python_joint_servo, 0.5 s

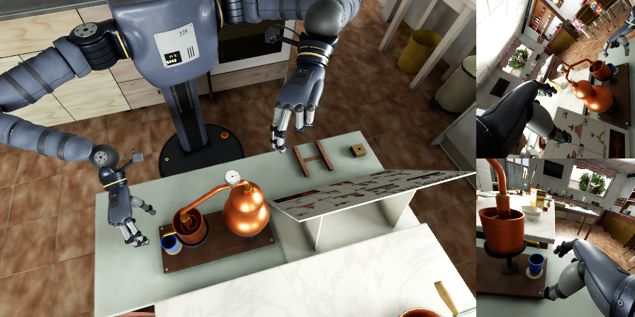R joints 90 74 -115 126 11 -52 121, 539 -293 102, 42 29 -86, 86 -45 26, 79, tips 15 -1 125, 23 94 125, 6 94 125, -10 41 66, -21 39 59. L joints 105 42 -78 94 94 -57 -9, 603 90 379, 36 -9 -93, -46 85 -26, 90, tips 15 6 124, 24 -99 126, 7 -99 125, -10 -40 66, -21 -39 59. Torso joints 654. Camera 854 -148 834, -46 21 -86, 45 89 -2
right.servo_j([1.574, 1.297, -2.001, 2.191, 0.191, -0.900, 2.118])
right.gripper.move(0.079)
right.move_thumb(0.015, -0.001, 0.125)
right.move_index(0.023, 0.094, 0.125)
right.move_middle(0.006, 0.094, 0.125)
right.move_ring(-0.010, 0.041, 0.066)
right.move_little(-0.021, 0.039, 0.059)
left.servo_j([1.826, 0.737, -1.362, 1.645, 1.642, -0.994, -0.149])
left.gripper.move(0.090)
left.move_thumb(0.015, 0.006, 0.124)
left.move_index(0.024, -0.099, 0.126)
left.move_middle(0.007, -0.099, 0.125)
left.move_ring(-0.010, -0.040, 0.066)
left.move_little(-0.021, -0.039, 0.059)
torso.move(0.654)

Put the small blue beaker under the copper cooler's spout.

right.servo_j([1.675, 1.470, -1.890, 2.277, 0.459, -0.882, 1.846])
right.gripper.move(0.080)
left.servo_j([1.826, 0.737, -1.362, 1.646, 1.641, -0.994, -0.148])
left.move_index(0.024, -0.099, 0.125)
left.move_middle(0.007, -0.100, 0.125)
left.move_ring(-0.010, -0.041, 0.066)
